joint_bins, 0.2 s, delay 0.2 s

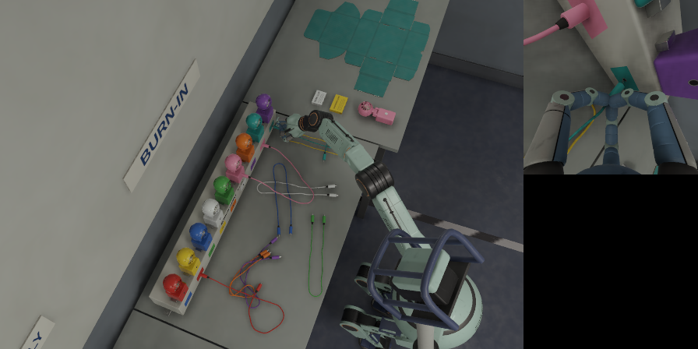R joints 37 40 59 47 38 -2, 687 -395 39, 69 -8 -72, 31 -86 40, 1, tips 0 -9 133, 5 3 131, -7 6 134. Torso joints 53. Base. Camera 211 709 1868, 22 -42 -88, -92 -40 -4

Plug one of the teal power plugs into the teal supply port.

127 130 123 124 129 133 0 128 128 128 128 128 128 129 128 127 128 128 128 128
